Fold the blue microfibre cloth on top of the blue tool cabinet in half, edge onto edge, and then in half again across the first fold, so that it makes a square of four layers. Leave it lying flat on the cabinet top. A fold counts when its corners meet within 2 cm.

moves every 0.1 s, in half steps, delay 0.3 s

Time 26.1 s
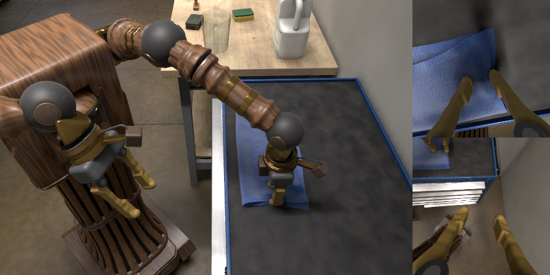C548 R464623318546587484468499405045e364572306 L532665347505600500498500400031e467585391

L495502511500500500494
L495502511500500500495
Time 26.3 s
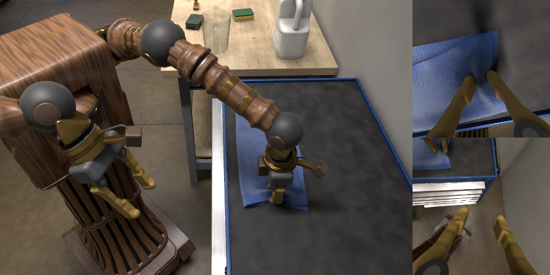C548 R464623318546587484468499405045e364572306 L532665347505600500498500400021e467585391

L493504512
L494504513498500501493
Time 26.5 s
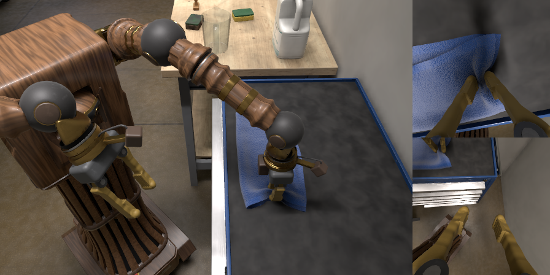C548 R464623318546587484468499405045e364572306 L532665348505600500498500400015e467584392

L494502513498500501495
L494504513
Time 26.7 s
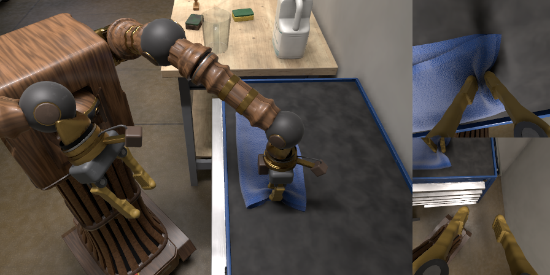C548 R464623318546587484468499405045e364572306 L533665348505600500498500400010e467584392

L494504513
hold
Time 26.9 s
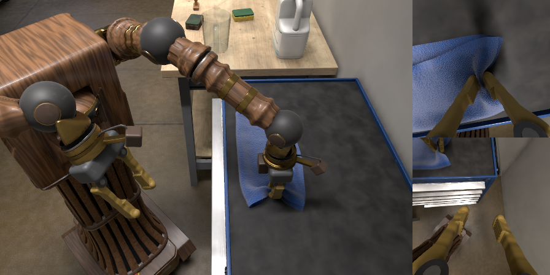C548 R464623318546587484468499405045e364572306 L532665349505600500498500400008e467584392

hold
L496504508
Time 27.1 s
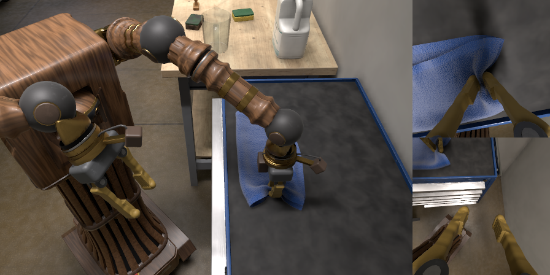C548 R464623318546587484468499405045e364572306 L532665350505600499498500400008e467583392

hold
hold
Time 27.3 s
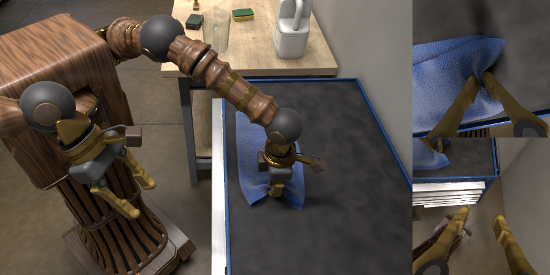C548 R464623318546587484468499405045e364572306 L532665350505600499498500400008e467583392

L495490511
L496474515
L495450525
L496430534502500499500
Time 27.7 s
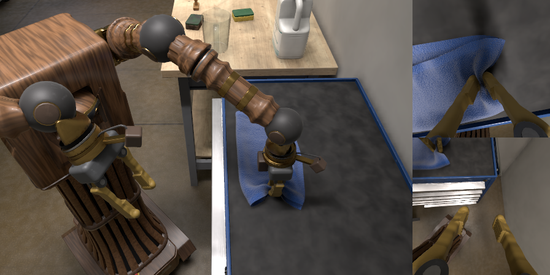C548 R464623318546587484468499405045e364572306 L532665350505600500498500400008e467583392

L495418547
L496416555
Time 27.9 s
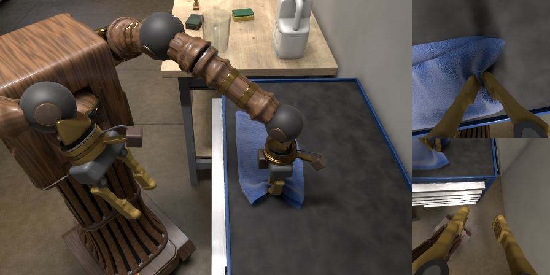C548 R464623318546587484468499405045e364572306 L533662352505600500498500400008e466580393

L498418569
L497420579
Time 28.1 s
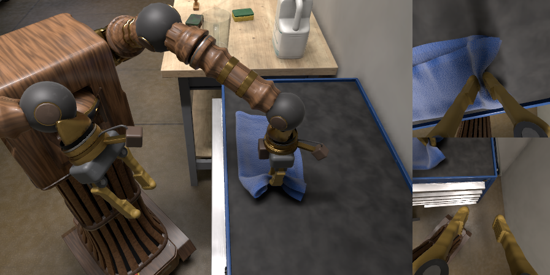C548 R464623318546587484468499405045e364572306 L532655355505600500498500400008e464576396

L496430592
L496446599
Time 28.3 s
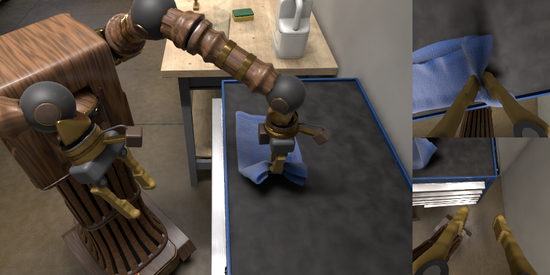C548 R464623318546587484468499405045e364572306 L533647360505600500498500400008e463570399

L497488600
L497532596
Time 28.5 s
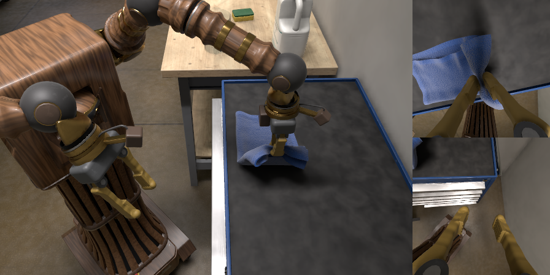C548 R464623318546587484468499405045e364572306 L533641368505600500498500400008e461564403

L496566584
L497578572e541528497
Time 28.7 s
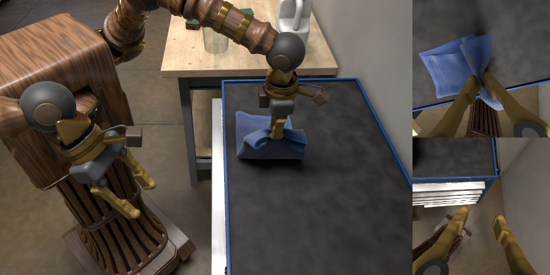C548 R464623318546587484468499405045e364572306 L533638377505600500498500400008e459560408

L496572563e543532493
L496560555
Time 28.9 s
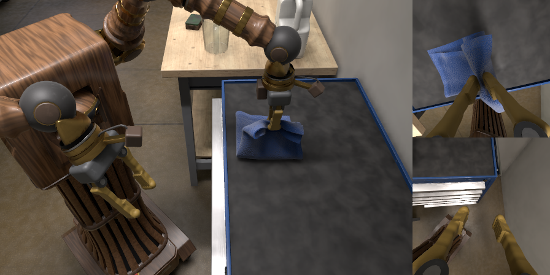C548 R464623318546587484468499405045e364572306 L533645386505600500498500400008e460558411

L496538544
L497520531
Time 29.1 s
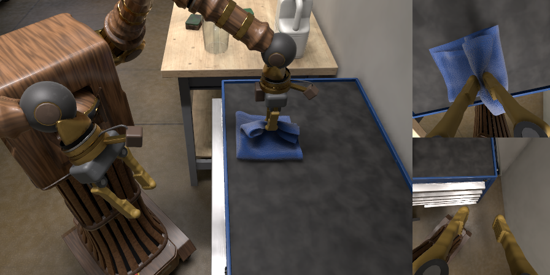C548 R464623318546587484468499405045e364572306 L533651390505600500498500400008e462559412

L497506517
hold
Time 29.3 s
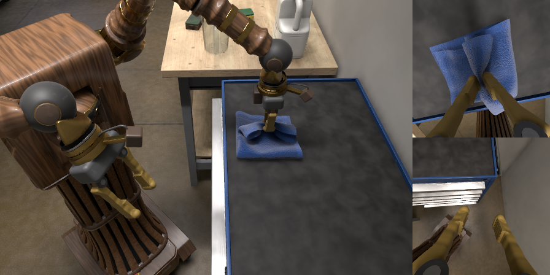C548 R464623318546587484468499405045e364572306 L533655394505600500498500400008e464559413

hold
hold
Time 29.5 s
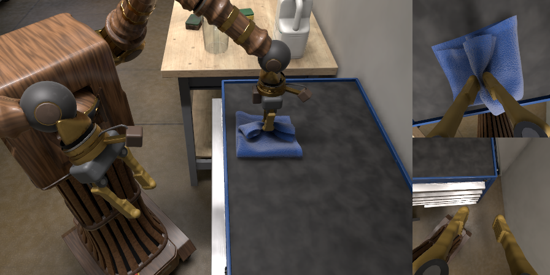C548 R464623318546587484468499405045e364572306 L533656396505600500498500400008e464559413

hold
hold
hold
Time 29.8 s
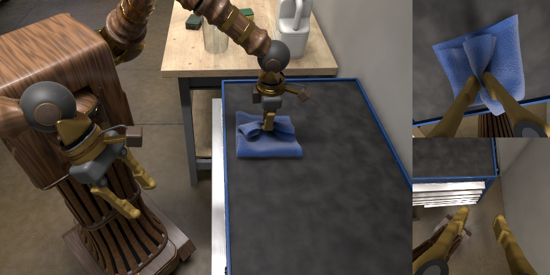C548 R464623318546587484468499405045e364572306 L533656396505600500498501400008e464559414

L495498503
hold
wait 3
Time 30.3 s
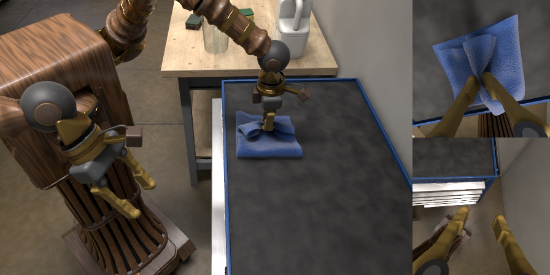C548 R464623318546587484468499405045e364572306 L532656396505600501498501400008e464559413

L502498513
L503498522
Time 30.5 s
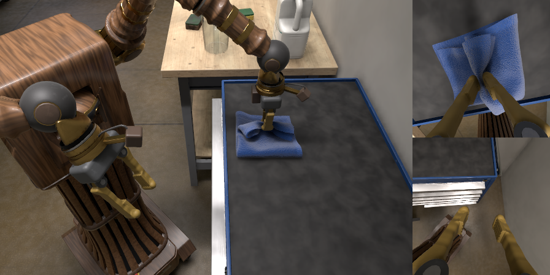C548 R464623318546587484468499405045e364572306 L532656396505600500498501400008e464559413

L506498530
L504498531
L503498522
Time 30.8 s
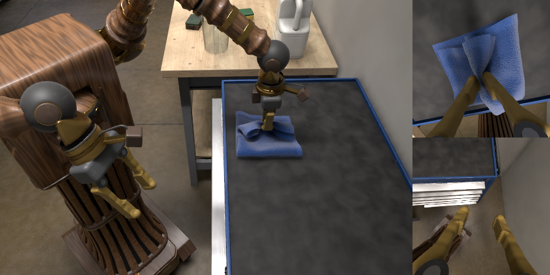C548 R464623318546587484468499405045e364572306 L533656397505600501498501400008e465559414

L499498513500500500540
L498498504500500500540
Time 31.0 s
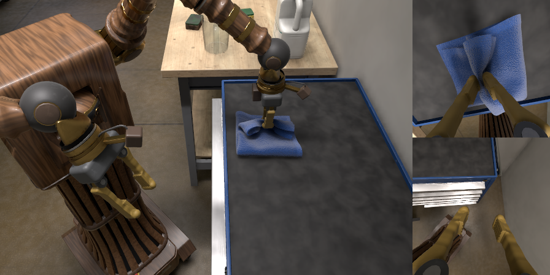C548 R464623318546587484468499405045e364572306 L533656400505600500498501400008e465558416

L497498502500500500540
L497498502500500500540
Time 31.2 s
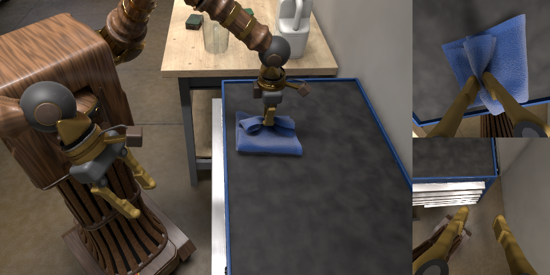C548 R464623318546587484468499405045e364572306 L534656401505600500498500400009e466558416

L497500502500500500540
L497500502500500500536
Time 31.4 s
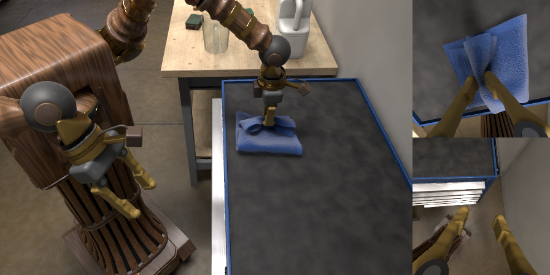C548 R464623318546587484468499405045e364572306 L534656401505600500498501400029e466558416

hold
hold
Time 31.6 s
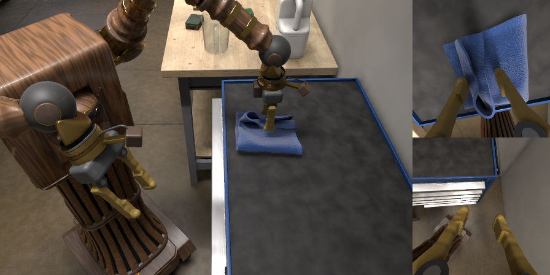C548 R464623318546587484468499405045e364572306 L534656401505600500498501400066e466558416

hold
L497512499
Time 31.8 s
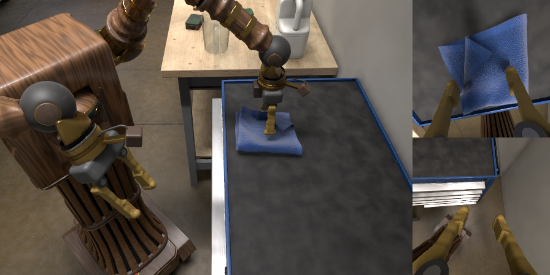C548 R464623318546587484468499405045e364572306 L534656401505600501498501400094e466558416

L497526499
L498532516
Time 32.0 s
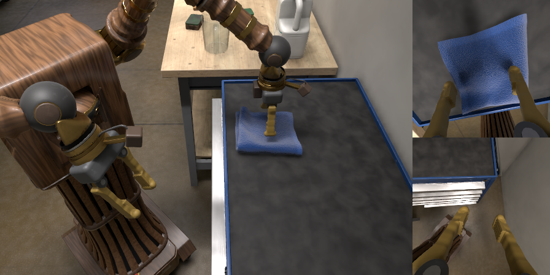C548 R464623318546587484468499405045e364572306 L534656401505600501498501400094e466558416

L500526536
L500512560
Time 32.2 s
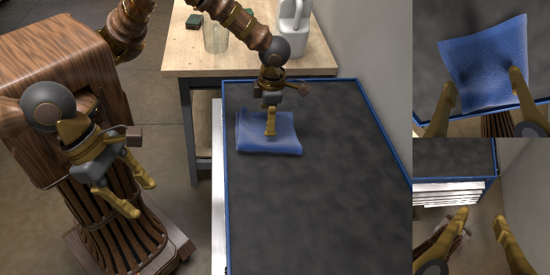C548 R464623318546587484468499405045e364572306 L534657401505600501498501400094e467559416

L498502576499500498500
L495498585
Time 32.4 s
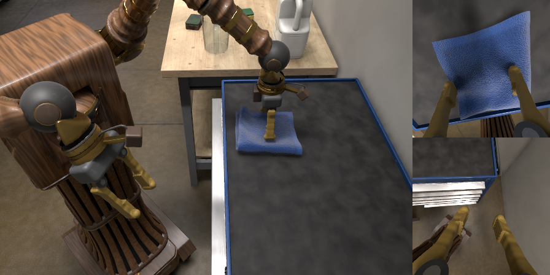C548 R464623318546587484468499405045e364572306 L534661402505600501498501400094e468559417

L494496588500500500495
L490486579500500500500
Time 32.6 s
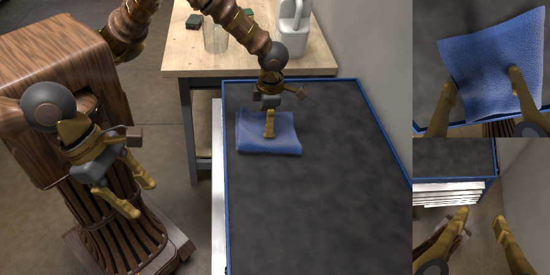C548 R464623318546587484468499405045e364572306 L534662407505600500498500400094e469558420

L488472565500500500479
L480450535
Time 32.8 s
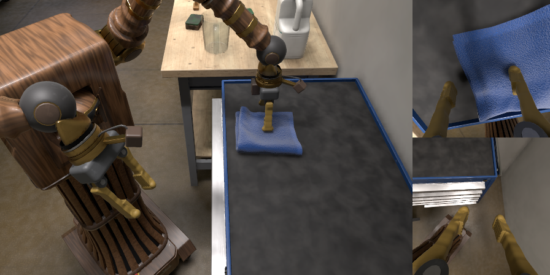C548 R464623318546587484468499405045e364572306 L534662415505600500498500400094e470556425

L473436503500500500481
L459444467
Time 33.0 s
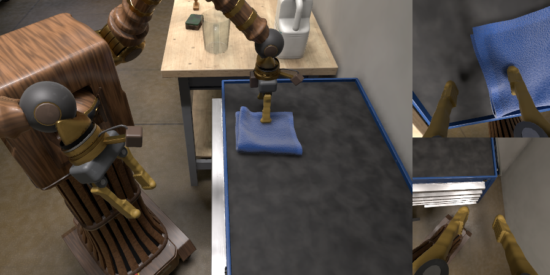C548 R464623318546587484468499405045e364572306 L533661422505600500498500400086e469554429

L446468440500500500490
L439488427
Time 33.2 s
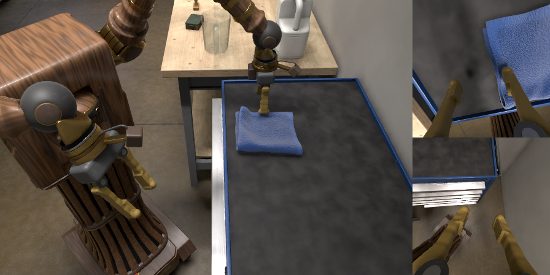C548 R464623318546587484468499405045e364572306 L532656424505600499498499400069e466552431

L444496427500500500497e472516430
L455498444
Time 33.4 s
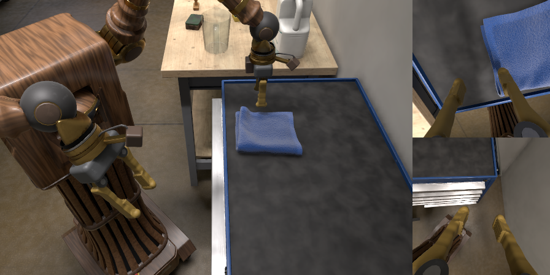C548 R464623318546587484468499405045e364572306 L528651421505600499498499400057e460549428

L467498462
L482498481
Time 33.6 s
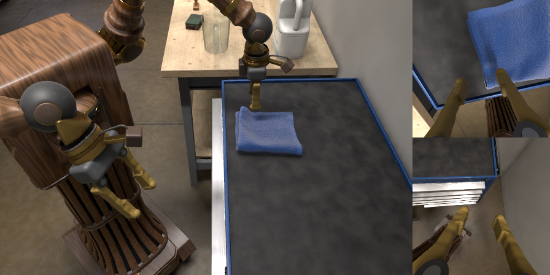C548 R464623318546587484468499405045e364572306 L523651414505600500498500400051e455549424

hold
hold
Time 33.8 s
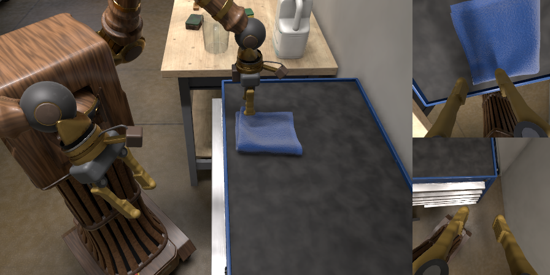C548 R464623318546587484468499405045e364572306 L519651409506600500498500400050e452549421

hold
L501510504
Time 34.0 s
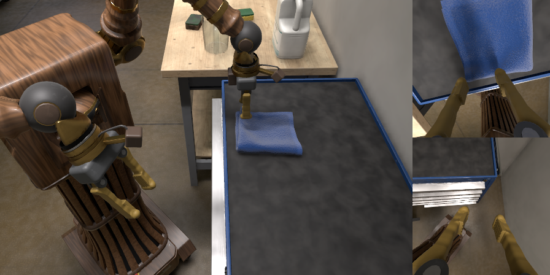C548 R464623318546587484468499405045e364572306 L518651407505600500498500400050e452549420

L503520505
L506534506
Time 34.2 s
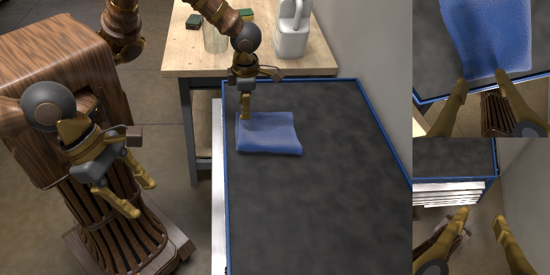C548 R464623318546587484468499405045e364572306 L518651407505600500498500400050e452549420

L508540504
L507544507
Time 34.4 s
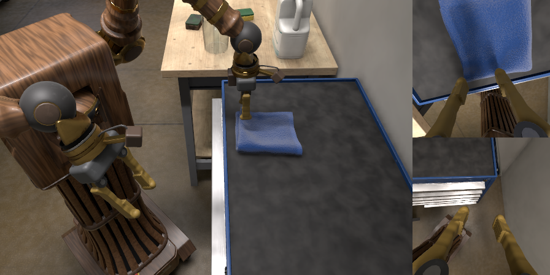C548 R464623318546587484468499405045e364572306 L518652407505600500498500400050e453549420

L507542507
L504534507
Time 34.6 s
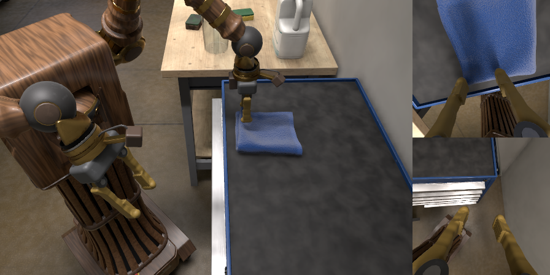C548 R464623318546587484468499405045e364572306 L519656407505600500498500400050e456551420

L503522505
L501512504
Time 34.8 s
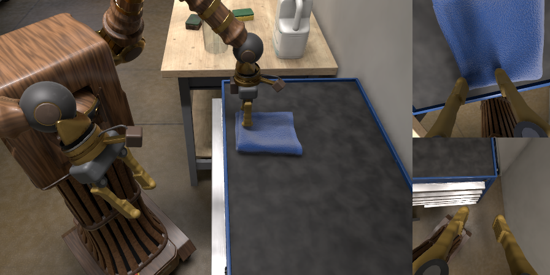C548 R464623318546587484468499405045e364572306 L520660408505600500498500400050e459552420

L499504503
hold
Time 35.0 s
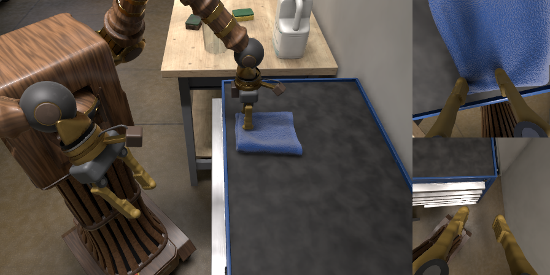C548 R464623318546587484468499405045e364572306 L520662408505600500498500400050e461553419

hold
L497484502
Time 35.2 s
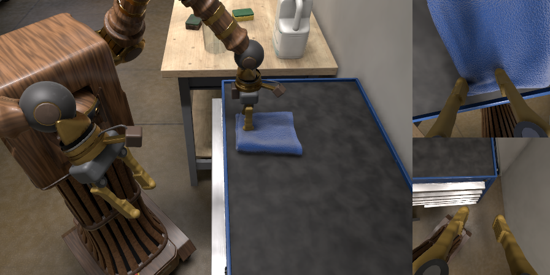C548 R464623318546587484468499405045e364572306 L520663408505600499498500400050e461554419

L498462504500500500503
L498428504
L498402508500500500508
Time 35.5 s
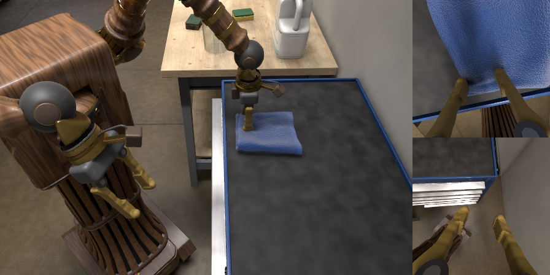C548 R464623318546587484468499405045e364572306 L520662408505600500498500400050e461553419

L498386518500504500500
L497384536500510500506
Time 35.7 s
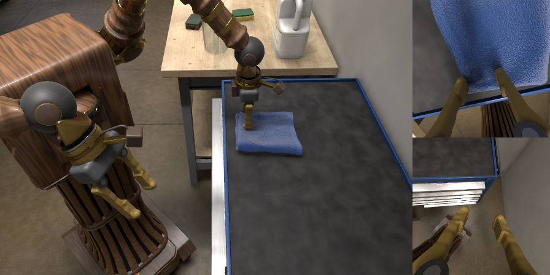C548 R464623318546587484468499405045e364572306 L520657408505600500498500400053e458552420

L498390554500516500500
L498398569500518500504
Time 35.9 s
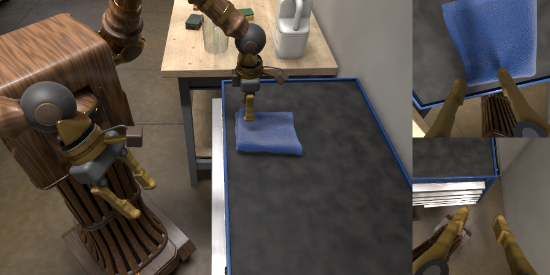C548 R464623318546587484468499405045e364572306 L520648409505600499497500400059e453548422

L497410579501522502500
L499420580503522501500e503496527
